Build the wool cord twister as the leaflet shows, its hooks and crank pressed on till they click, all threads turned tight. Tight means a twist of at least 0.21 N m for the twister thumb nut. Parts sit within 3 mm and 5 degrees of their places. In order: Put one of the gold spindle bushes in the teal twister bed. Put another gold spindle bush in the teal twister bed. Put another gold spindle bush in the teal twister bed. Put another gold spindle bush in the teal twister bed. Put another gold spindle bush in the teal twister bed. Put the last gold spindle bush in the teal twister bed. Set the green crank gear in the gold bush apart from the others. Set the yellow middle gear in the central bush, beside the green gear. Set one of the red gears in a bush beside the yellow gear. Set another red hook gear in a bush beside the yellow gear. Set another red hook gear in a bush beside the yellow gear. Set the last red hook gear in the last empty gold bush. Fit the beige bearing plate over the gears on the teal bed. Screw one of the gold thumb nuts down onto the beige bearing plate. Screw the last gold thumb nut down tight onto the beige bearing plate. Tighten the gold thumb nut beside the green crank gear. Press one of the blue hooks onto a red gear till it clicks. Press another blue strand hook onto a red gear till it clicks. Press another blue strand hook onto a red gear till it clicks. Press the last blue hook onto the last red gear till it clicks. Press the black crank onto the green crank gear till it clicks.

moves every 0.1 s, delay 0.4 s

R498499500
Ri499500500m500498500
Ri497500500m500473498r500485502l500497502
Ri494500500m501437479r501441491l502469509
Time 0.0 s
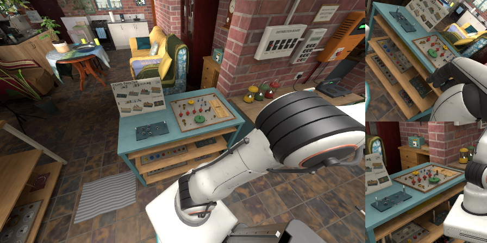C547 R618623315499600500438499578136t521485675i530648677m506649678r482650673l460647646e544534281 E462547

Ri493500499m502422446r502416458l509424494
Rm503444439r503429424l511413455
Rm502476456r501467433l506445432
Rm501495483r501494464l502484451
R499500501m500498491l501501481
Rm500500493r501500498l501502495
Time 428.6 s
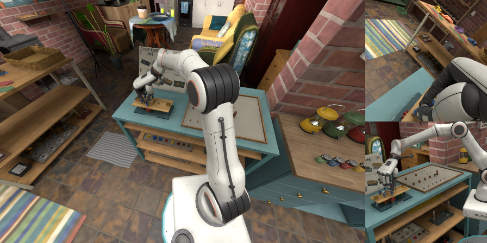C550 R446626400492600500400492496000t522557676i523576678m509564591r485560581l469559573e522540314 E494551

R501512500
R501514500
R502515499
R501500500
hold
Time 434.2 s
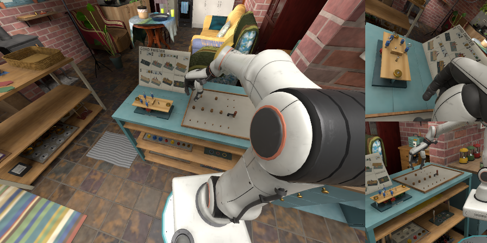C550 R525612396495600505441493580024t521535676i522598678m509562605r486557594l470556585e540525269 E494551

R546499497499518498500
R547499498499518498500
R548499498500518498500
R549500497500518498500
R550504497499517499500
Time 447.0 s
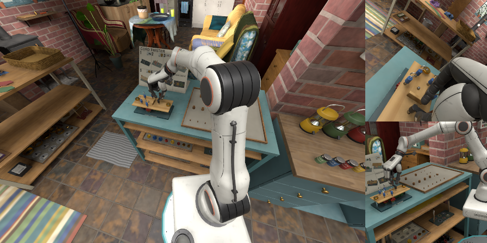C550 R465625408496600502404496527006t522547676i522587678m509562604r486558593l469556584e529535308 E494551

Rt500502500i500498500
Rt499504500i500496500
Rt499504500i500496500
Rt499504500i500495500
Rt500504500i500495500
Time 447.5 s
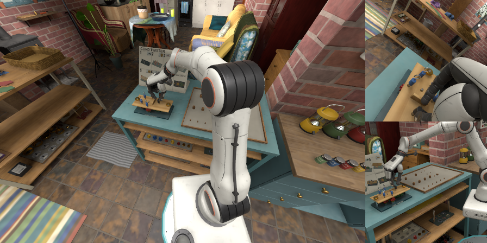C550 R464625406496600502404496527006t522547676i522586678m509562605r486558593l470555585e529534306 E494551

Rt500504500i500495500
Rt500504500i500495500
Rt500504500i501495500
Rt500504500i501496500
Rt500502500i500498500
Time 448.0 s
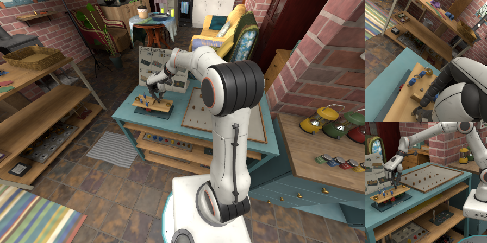C550 R464625406496600501404496527000t521554677i523578678m509562605r486558593l470555585e529534306 E494551

Rt501505498i501494498m500500499r500500499l500501499
Rt501512496i502487495m500500496r500500496l501501497
Rt501512496i502486495m500499495l501501496
Rt500504499i500495499m500500495r500500496l501501496
R501500499t500503499i500497499m500500495r500500496l501501496
R501502499t500502499i501497499m500500496r500500496l500501497
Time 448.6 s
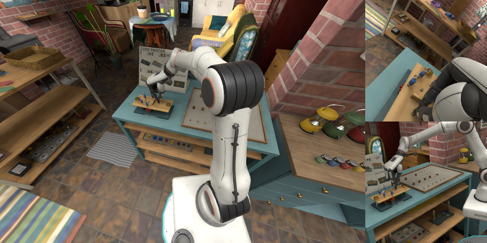C550 R464625406496600501404496527000t521557676i524574678m509562604r486558592l470556583e529534306 E494551

R501503499m500501497r500501497
R501503499i500502500m500500501r500501500l500500501
R502504499t500507498i500500499m500500504r500500503l500499503
R502505498t501510497i501496498
R501506499m500500501r500500501l501499501
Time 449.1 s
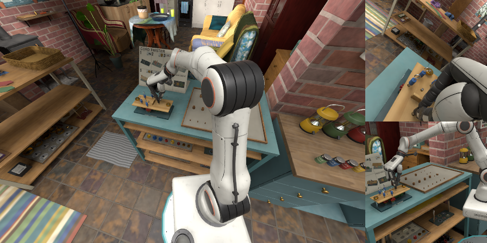C550 R464626407496600501404496527000t521554677i524571678m509562597r486558586l470557578e529534307 E494551

R501508499t501511498i501496499
R502509499i500495499
R502511498m500500499
hold
hold
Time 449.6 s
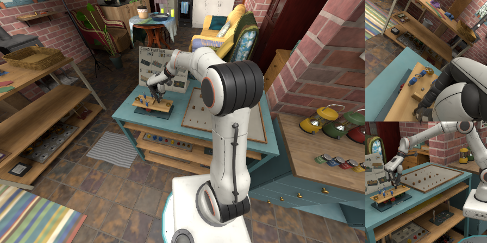C550 R464627407495600502404495527000t521554677i525570677m509562600r486558589l470556580e529534307 E494551

hold
R501508499
R501504499
R501498499
R501491499i501493498
R501483499t501501499i500501500m500500501r499500501l500500501
R501476499t500502499i500499499m500500504r499500503l500500502
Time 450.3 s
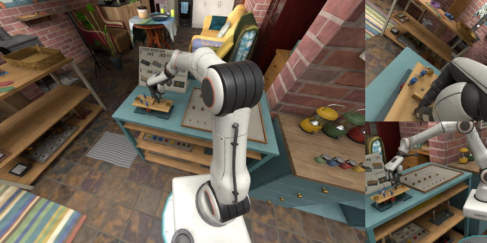C550 R464627407495600502404495527000t521556677i524572678m509562599r486558588l470556580e529534307 E494551

R502472498t500495499i498511501m500500506
R503471497t501491499i498517501m500500505r500500503l500500503
R504472494t501486499i499514499r500500503
R505474490t501482500i499520498
R508477486t500481500i499520499l501499501
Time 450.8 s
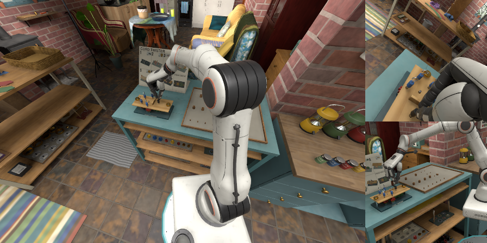C550 R464619406496600502404495527000t521554677i524572678m509562601r486558590l470556581e530533304 E494551

R510480483t500482500i499523500
R513484479t499485500i499516500
R515487475t500491500
R517490470
R519491467
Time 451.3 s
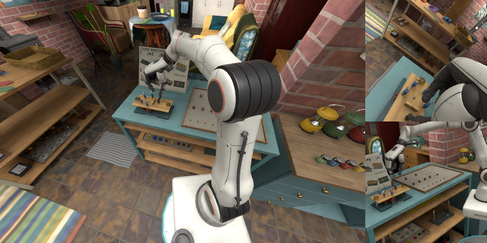C550 R467604401496600502404495527032t522530676i522603678m509562605r486558594l470555585e532530297 E494551

R517493470
R512495478
R507498489
hold
hold
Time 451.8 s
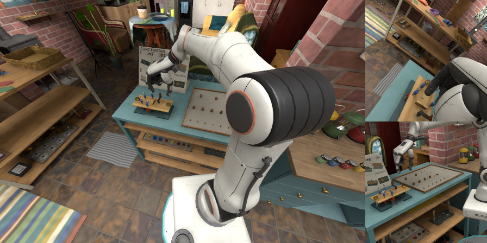C550 R476599385495600503404495527045t522521676i521612678m509562605r486557594l470555585e537525280 E494551

hold
hold
hold
hold
hold
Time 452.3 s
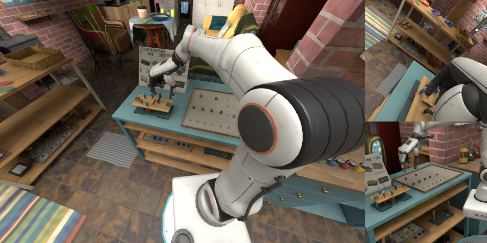C550 R478598383496600502404495527045t522521676i521612678m509562605r486557594l470555585e538525278 E494551

hold
hold
hold
hold
hold
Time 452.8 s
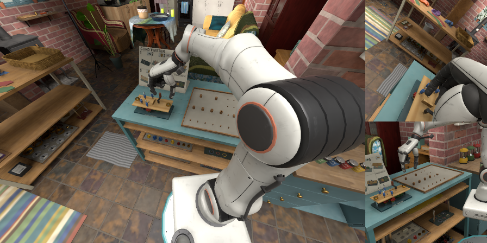C550 R478599383496600501404496527045t522521676i521612678m509562605r486557594l470555585e538525278 E494551

hold
hold
hold
hold
hold
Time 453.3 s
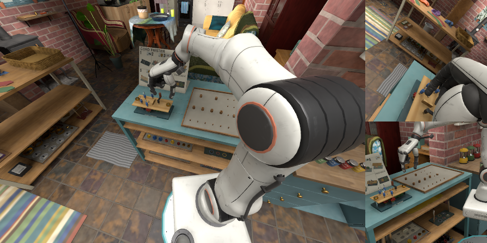C550 R478599383496600501404496527045t522521676i521612678m509562605r486557594l470555585e538525278 E494551

done
